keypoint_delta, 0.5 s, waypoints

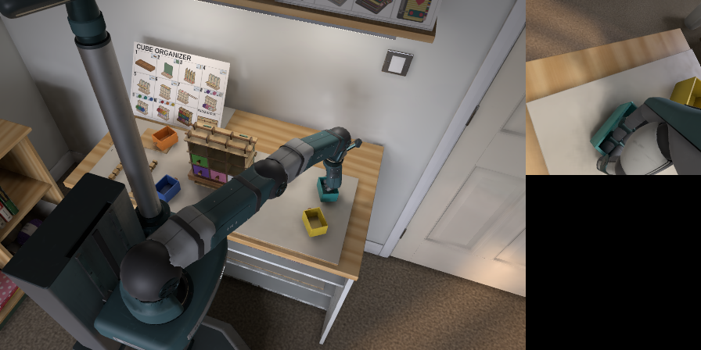R 269 1051 879, -6 80 60, 8 60 -79, 4, tips 15 37 124, 20 54 125, 4 56 125. Base. Camera 1108, 2 76 65, 100 -3 0

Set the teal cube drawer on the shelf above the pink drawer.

R500437500501503497500497504t502515495i500491496m500496498 B500500500
